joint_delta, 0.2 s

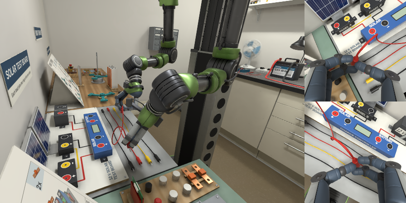R joints -27 -19 109 34 -71 63, 393 -16 93, 53 13 -84, 54 -82 21, 0, tips 0 -7 128, 12 13 131, -12 -2 126. L joints 20 -9 103 38 -104 27, 456 239 104, 51 -15 -85, -58 -79 -20, 0, tips 0 7 128, 12 -12 131, -12 -1 127. Torso joints 735. Base. Camera 608 632 421, -46 -80 -37, -88 47 8

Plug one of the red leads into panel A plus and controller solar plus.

R429497443614739483501t500516488i500477485m500493494 L557537416646543479500t500492495i500514492m500503498
